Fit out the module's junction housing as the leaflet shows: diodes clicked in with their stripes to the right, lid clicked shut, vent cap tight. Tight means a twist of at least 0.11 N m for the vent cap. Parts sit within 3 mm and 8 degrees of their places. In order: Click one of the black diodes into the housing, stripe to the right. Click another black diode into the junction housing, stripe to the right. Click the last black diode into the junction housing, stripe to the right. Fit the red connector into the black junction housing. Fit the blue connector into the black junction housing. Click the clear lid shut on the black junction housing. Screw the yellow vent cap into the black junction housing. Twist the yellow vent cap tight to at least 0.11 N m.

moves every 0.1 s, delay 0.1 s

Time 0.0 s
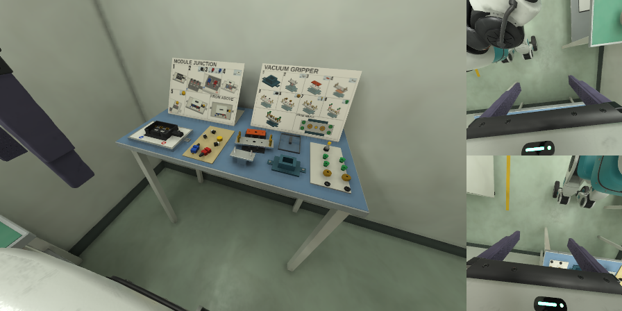C541 R592547258500600500405500533128e610487185 L436538281500600500406500533128e381488233 E519541

hold
B502500496
B509500485
B518500471
R501501501 B526499457
B533498445
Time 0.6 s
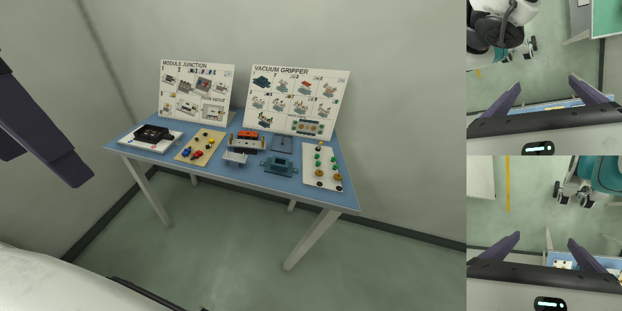C541 R592546258500600500405500533128e611487185 L436538281500600500406500533128e382488233 E519541

L501500501 B539498436
R501500500 L502500501 B542497431
B543497428
R501500499 B543497429
B541498432
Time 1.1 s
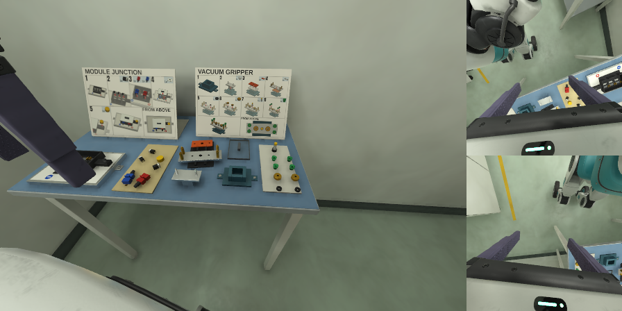C541 R592546258500600500405500533128e610487186 L436538282500600500406500533128e380487228 E519541

B536498439
R500500500 B530498449
B523499461
B515500474
R499500500 L498500499 B507500489
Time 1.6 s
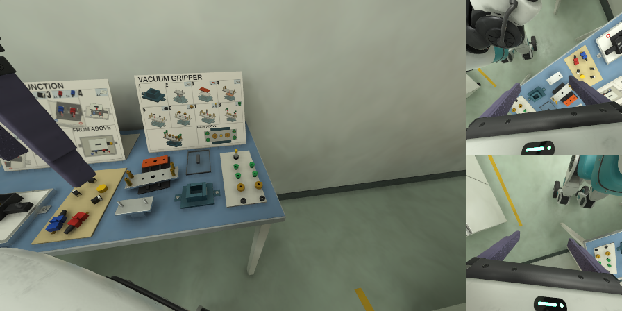C541 R593547258500600500405500533128e610487185 L436538282500600500406500533128e381487231 E519542

R498499500
hold
hold
L500500500
hold
hold
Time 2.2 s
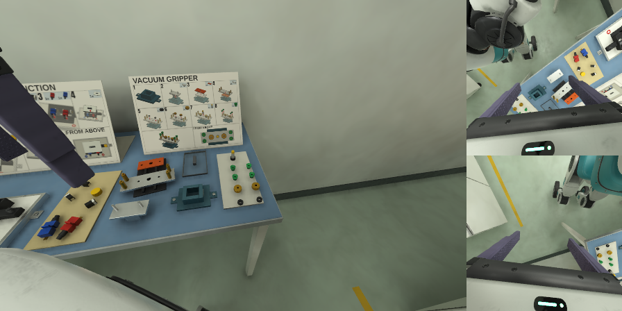C541 R592546258500600500405500533128e610487185 L436538281500600500406500533128e381488233 E519541

E507499
E528495
E561488
E593482
E615478
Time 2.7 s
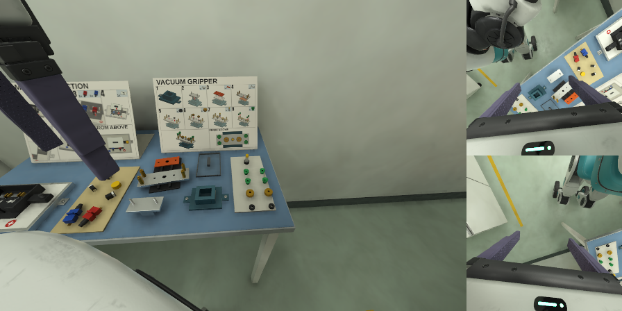C539 R597547237500600500414500551128e600488163 L449539293500600500414500552128e386489257 E531539

E621477
E610479
E582484
hold
hold
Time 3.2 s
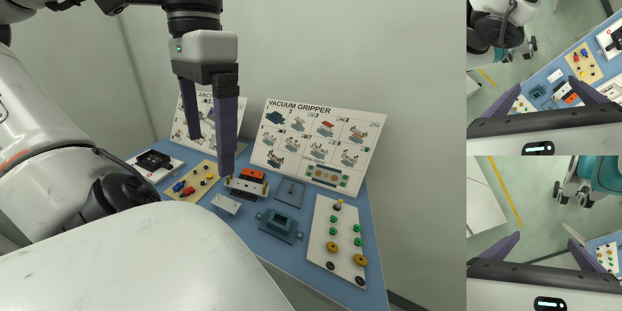C533 R591550185500600500452500588128e555490119 L491541307500600500452500588128e418491308 E562533

hold
hold
hold
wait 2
L499505508500494500460e499507508
L497512517500487500460e497514515
